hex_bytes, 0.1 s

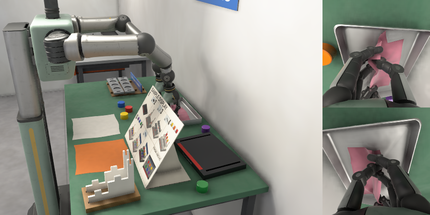R 79 757 1520, 18 98 5, -94 18 -28, 0, tips 0 8 140, 23 -11 141, 0 20 149, -23 -10 141. L 33 754 1672, 19 98 5, 94 -19 28, 0, tips 0 -3 140, 23 6 142, 0 -17 149, -23 4 143. Base. Camera 1617, 0 43 90, 100 -1 0

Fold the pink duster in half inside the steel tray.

7F982780D7D6800802FFF8008008008008008008008008008008008008097D9811800800800FFF800800800800800800800800800800800800800800800
